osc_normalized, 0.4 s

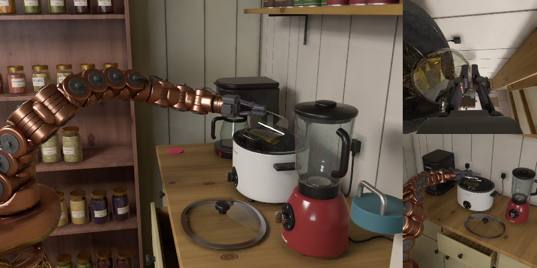R 802 -285 270, 51 -86 -5, 1 -6 100, 7. Camera -119 -1235 588, 55 78 -29, 81 -58 -1

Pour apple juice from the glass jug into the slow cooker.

[0.021, -0.126, 0.018, 0.445, 0.094, 0.001, 1.00]
